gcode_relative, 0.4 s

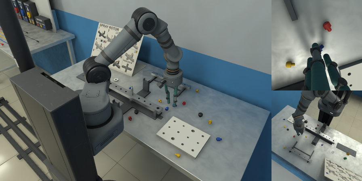R 519 -105 36, 5 -9 -99, 46 -88 10, 31. Base. Camera -273 -501 777, 61 51 -61, 64 -77 -1

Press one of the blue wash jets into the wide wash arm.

G91 G1 X0.3 Y0.1 Z-8.9 A0.0 B0.0 C-0.3 S31.3
